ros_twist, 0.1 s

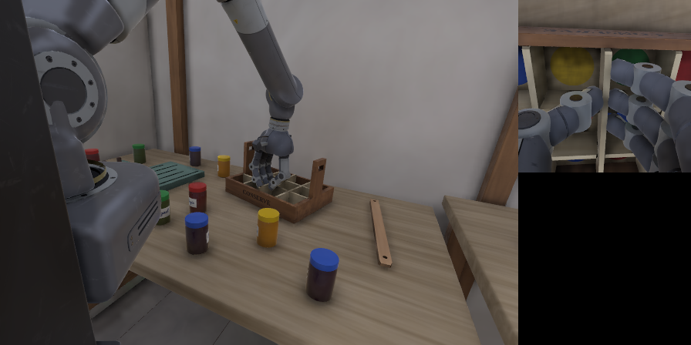R 529 -321 67, 6 7 -100, 73 68 10, 0, tips 0 -12 175, 30 11 178, 0 11 178, -30 11 178. Base. Camera -227 -222 364, 94 -8 -33, -7 -100 5

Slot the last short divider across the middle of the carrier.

twist: {linear: {x: 0.003, y: 0.000, z: -0.023}, angular: {x: 0.00, y: 0.00, z: 0.00}}
gripper: {position: 0.000}
thumb: {thumb_x: 0.000, thumb_y: 0.000, thumb_z: 0.000}
index: {index_x: 0.000, index_y: 0.000, index_z: 0.000}
middle: {middle_x: 0.000, middle_y: 0.000, middle_z: 0.000}
ring: {ring_x: 0.000, ring_y: 0.000, ring_z: 0.000}
cmd_vel: {linear: {x: 0.000, y: 0.000}, angular: {z: 0.00}}
